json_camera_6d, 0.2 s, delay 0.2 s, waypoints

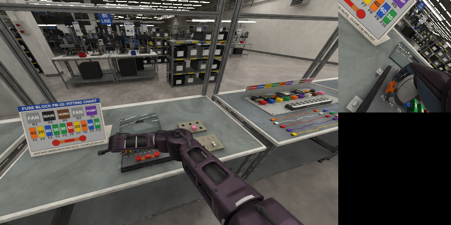R -245 217 637, 1 81 58, -24 -56 79, 17, tips 14 19 104, 14 60 105, 6 38 53, -8 36 47, -18 35 43. Base. Head -14 35. Camera 605, 0 -81 -58
{"arm": {"position": [-0.245, 0.217, 0.637], "rotation": [-0.972, 0.149, -0.184, -0.236, -0.563, 0.792], "gripper": 0.017, "thumb": [0.014, 0.019, 0.104], "index": [0.014, 0.060, 0.105], "middle": [0.006, 0.038, 0.053], "ring": [-0.008, 0.036, 0.047], "little": [-0.018, 0.035, 0.043]}, "base": [0.000, 0.000, 0.000], "head": [-0.251, 0.619]}

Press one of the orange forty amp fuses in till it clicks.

{"arm": {"position": [-0.245, 0.200, 0.624], "rotation": [-0.967, 0.151, -0.203, -0.253, -0.562, 0.788], "gripper": 0.023, "thumb": [0.013, 0.014, 0.104], "index": [0.013, 0.063, 0.105], "middle": [0.005, 0.036, 0.061], "ring": [-0.008, 0.034, 0.051], "little": [-0.017, 0.033, 0.048]}, "base": [0.000, 0.000, 0.001], "head": [-0.253, 0.619]}
